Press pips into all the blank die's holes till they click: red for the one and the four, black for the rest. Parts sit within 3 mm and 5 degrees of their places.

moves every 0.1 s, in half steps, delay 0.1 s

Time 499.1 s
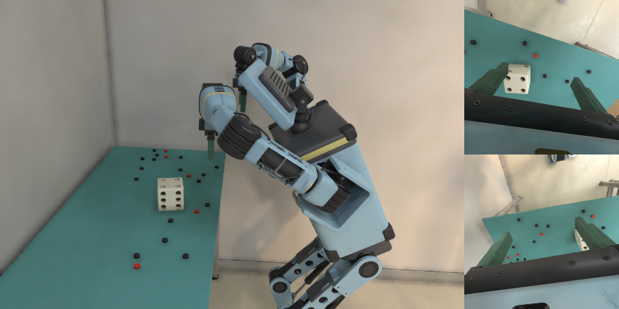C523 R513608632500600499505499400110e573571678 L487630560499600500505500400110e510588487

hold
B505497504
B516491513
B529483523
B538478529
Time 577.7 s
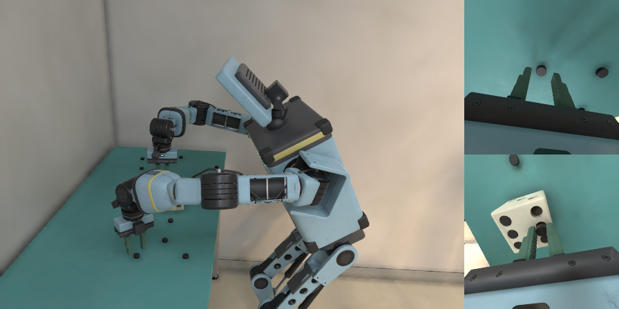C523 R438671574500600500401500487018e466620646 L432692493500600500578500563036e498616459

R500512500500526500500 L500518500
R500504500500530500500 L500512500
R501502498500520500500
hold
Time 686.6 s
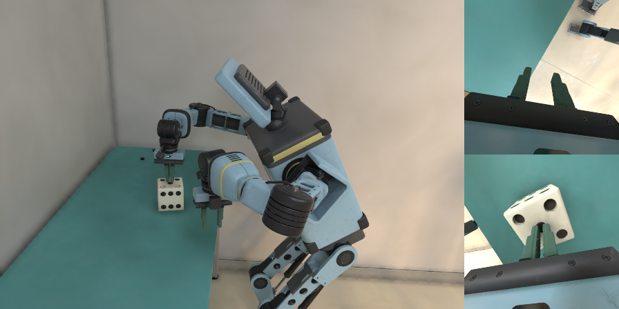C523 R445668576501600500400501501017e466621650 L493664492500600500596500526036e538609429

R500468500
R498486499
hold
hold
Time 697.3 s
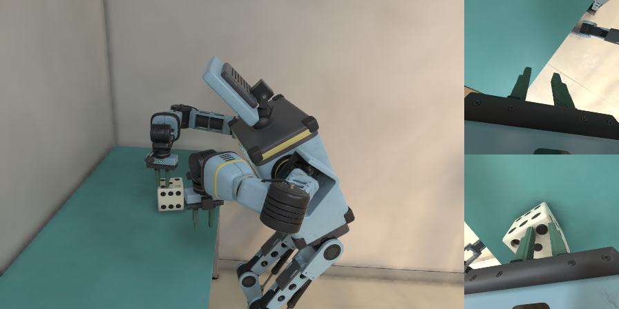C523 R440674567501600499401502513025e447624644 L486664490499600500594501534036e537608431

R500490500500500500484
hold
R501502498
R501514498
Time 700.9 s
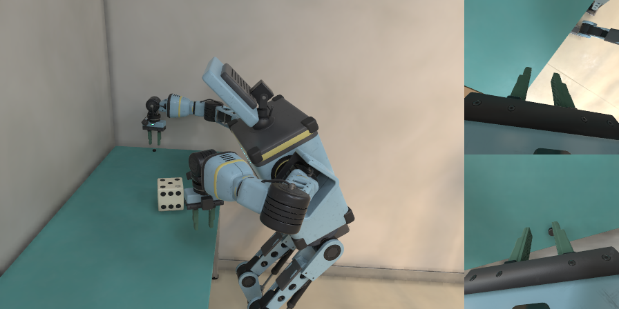C523 R403688710500600499401500513036e478633697 L486664490499600500594501534036e537609431

R488524528
R495512511
hold
hold
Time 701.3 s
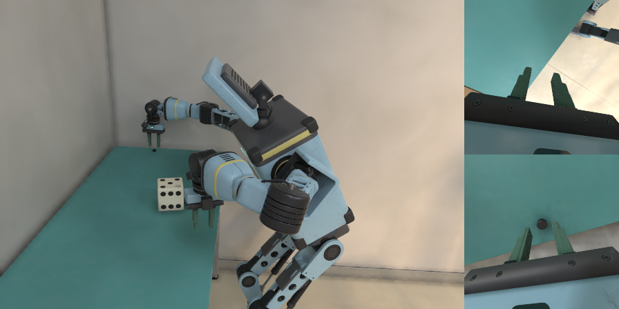C523 R401692716500600500401500513036e475634695 L486664490499600500594501534036e537609431

hold
R498516499
R501530498
R501528498
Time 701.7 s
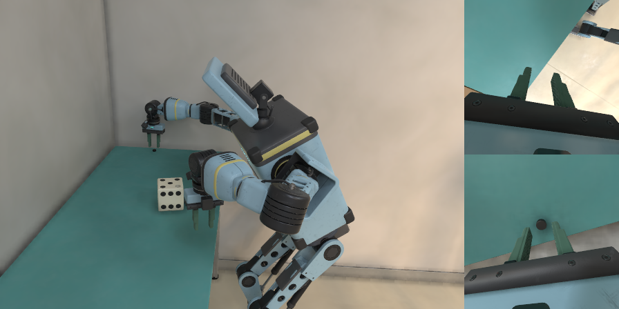C523 R401694716500600500401500513036e475636695 L486664490499600500594501534036e537609431

R500518500
hold
hold
R498500499500500500473
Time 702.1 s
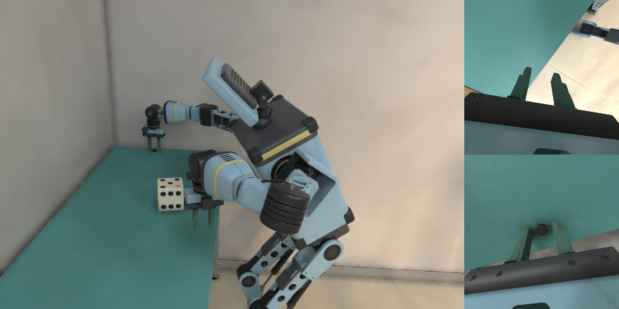C523 R401698716500600500401500513036e475636695 L486664490499600500594501534036e537609431

hold
hold
hold
R500498500
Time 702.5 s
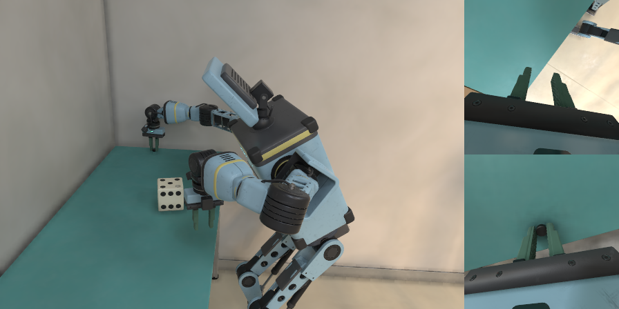C523 R401698716500600500401500513018e475636694 L486664490499600500594501534036e537609431

R503484499e504486504
R504466493
R514450467
R527442437
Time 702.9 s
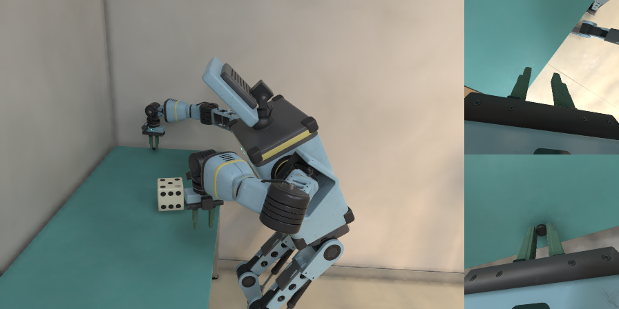C523 R402693714500600500401500513018e478633697 L486664490499600500594501534036e537609431

R534442418
R536448409
R538456405
R536462404
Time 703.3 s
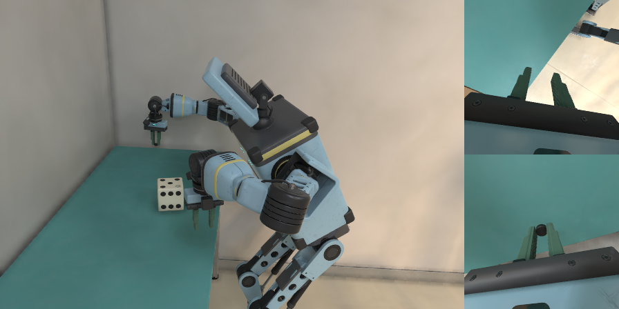C523 R409681696499600500401499513018e486631702 L486664490500600500594500534036e537609431

R537468402
R538470401
R539474399
R537476398
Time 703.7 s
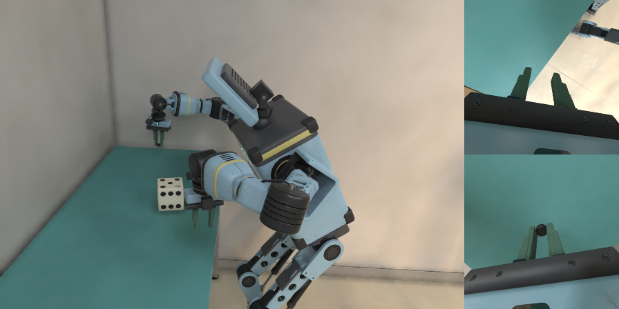C523 R417674674499600500401499513018e487630703 L486664490500600500594500534036e537609431

R537480398e481488488 Le500500500
R538482396e475488483
R538484396500500500500e468488480
R537486398
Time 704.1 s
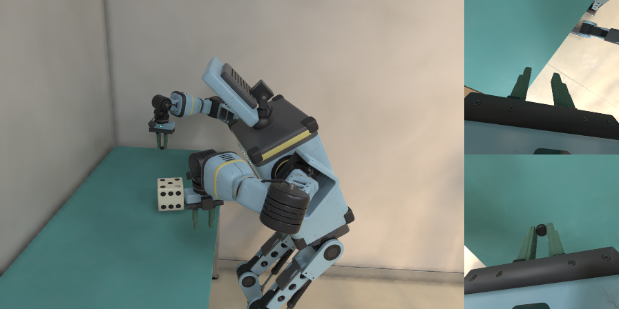C523 R425669651500600500401500513018e482628700 L486664490499600500594501534036e537609431

R537488398
R539492399
R539492399
R538494396e447484449
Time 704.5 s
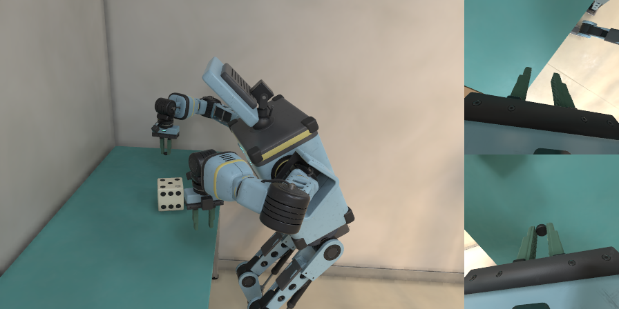C523 R433666629499600500401499513018e472626691 L486664490500600500594501534036e537609431

R538498396e445480439
R537500398
R537502398
R537504398
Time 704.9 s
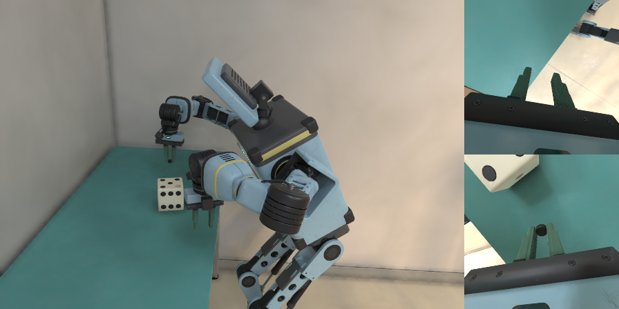C523 R441666605500600500401499513018e460623676 L486664490500600500594501534036e537609431

R537508398
R536510400e459486411
R534512405
R531512415
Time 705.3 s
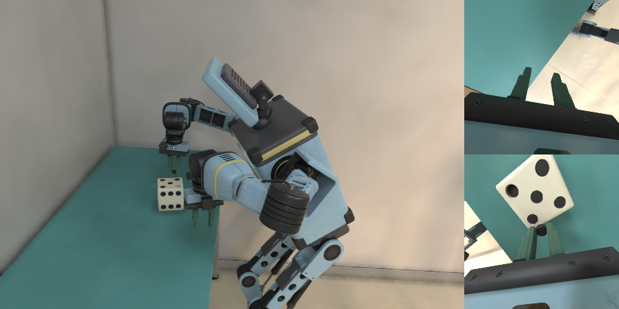C523 R450668583500600500401500513018e450620657 L486664490499600500594501534036e537609431

R524514438
R512508461
R506504483
hold
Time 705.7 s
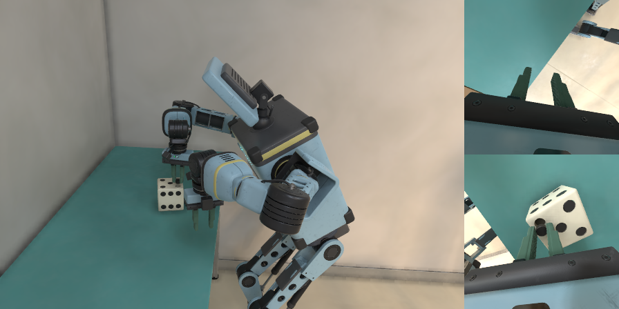C523 R454670570500600500401500513018e448621647 L486664490500600500594501534036e537609431

R500500500
hold
hold
R500504500
R498510499502498501500
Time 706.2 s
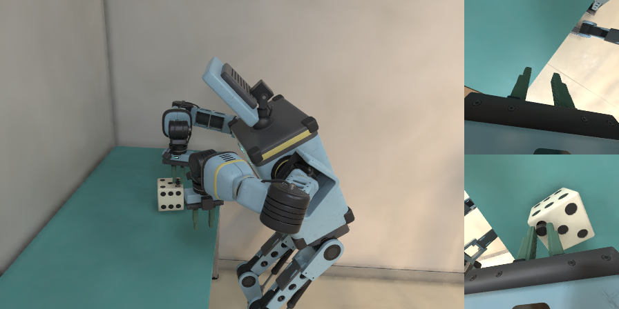C523 R454670570500600500401500513018e448621647 L486664490499600500594501534036e537609431

R498516499502492501500
R498516499502486501500
R500512500500476500500
R500506500500470500500
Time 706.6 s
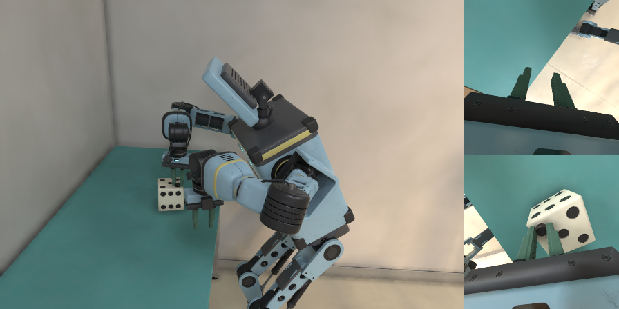C523 R454673570499600501400499505018e447623646 L486664490499600500594501534036e537609431

R500502500500478500500
hold
hold
R500502500500500500510
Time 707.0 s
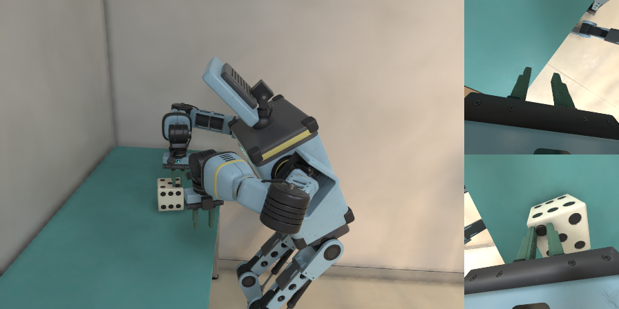C523 R454674570499600501400499492018e447623646 L486664490499600500594501534036e537609431

R500502500500500500507
hold
R500496500
R500490500500500500483
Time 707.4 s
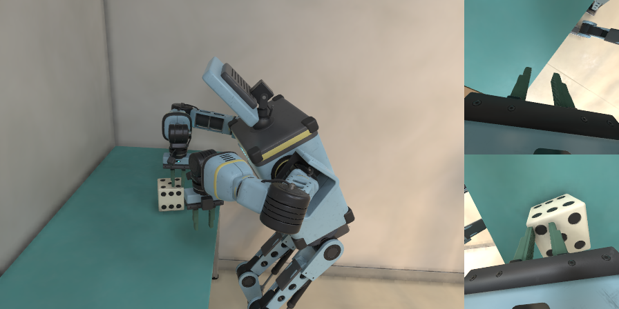C523 R454674570499600501400499492025e447623646 L486664490499600500594501534036e537609431

hold
R500498500
R500510500
R500520500
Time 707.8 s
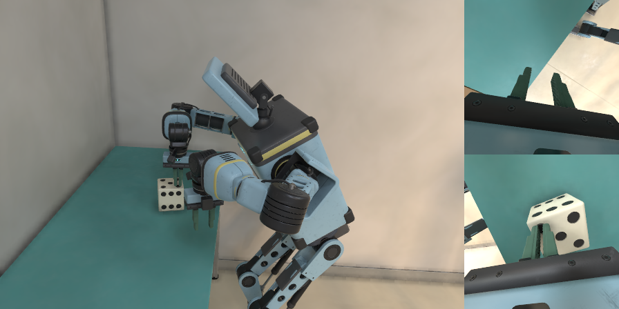C523 R454673570499600500400499492007e447623646 L486664490499600500594501534036e537609431

R500522500
R500524500
R498526499
hold
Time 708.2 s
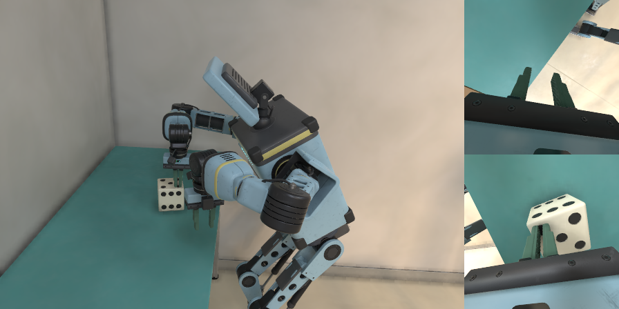C523 R454674570499600500400499492007e447624646 L486664490499600500594501534036e537609431

hold
R500512500
R498494504e502488501
R497462523
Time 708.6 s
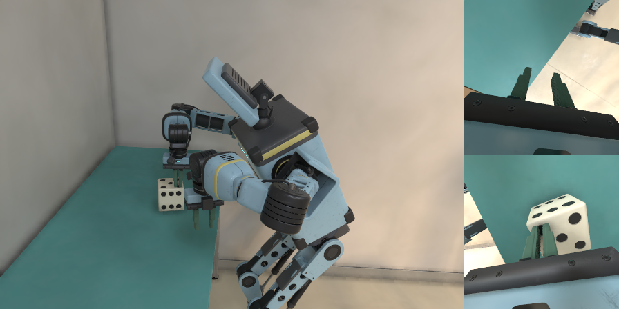C523 R454673570500600501400500492007e447623646 L486664490500600500594500534036e537609431

R497432546501502503540
R498430566499500502540
R497444579500500500540
R494458589501500498540
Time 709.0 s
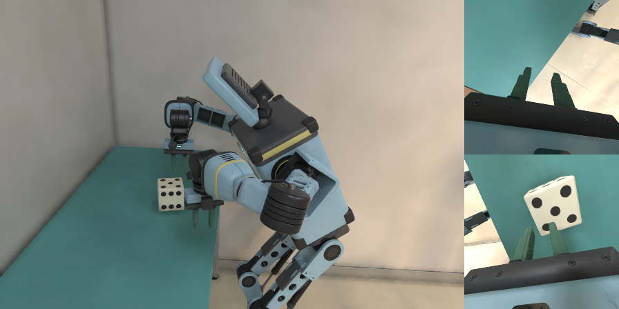C523 R453659584499600500400499492041e452617659 L486664490499600500594501534036e537609431

R492466592501500498529
R493476595e547500586
R496486594e552502584
R496498589
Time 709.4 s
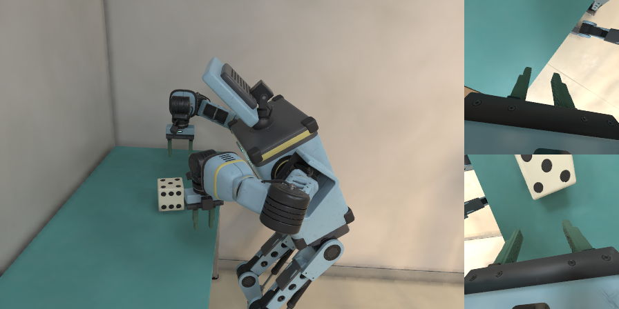C523 R452654605500600500400500492070e462618679 L486664490499600500594501534036e537609431

R494504580
R494508557
R497508534
R499506515
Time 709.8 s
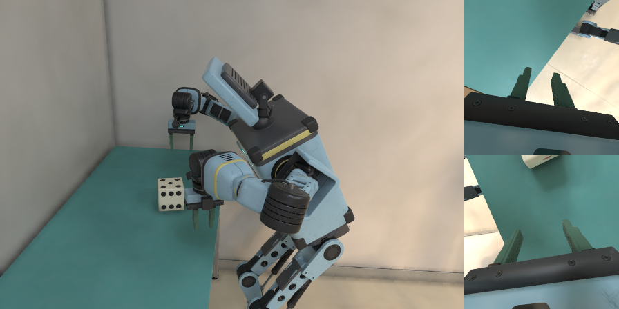C523 R451655618500600500400500492070e470621689 L486664490499600500594501534036e537609431

hold
hold
hold
hold
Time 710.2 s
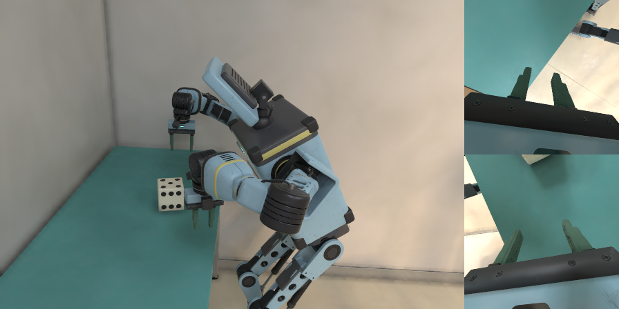C523 R451655619500600500400500492070e471621690 L486664490499600500594501534036e537609431

hold
hold
hold
hold
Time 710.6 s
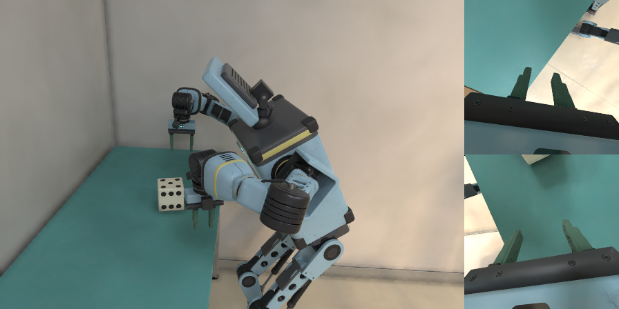C523 R451655618500600500400500492070e471621690 L486664490499600500594501534036e537609431

done
